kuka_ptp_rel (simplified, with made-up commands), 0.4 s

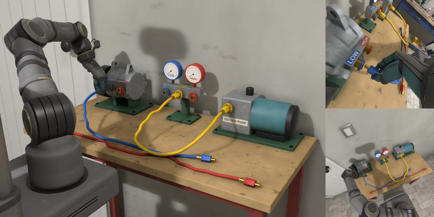R joints -68 51 -54 69 17 84 127, 486 238 100, 21 21 -95, -20 -94 -26, 11, tips 14 25 105, 18 49 106, 3 48 105. Torso joints 486. Base. Camera -489 -689 513, 78 53 -35, 55 -83 -2

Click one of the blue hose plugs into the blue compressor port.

PTP_REL {A1 2.74, A2 1.27, A3 1.11, A4 -3.31, A5 -0.01, A6 0.96, A7 -3.17}
GRIP(0.0)
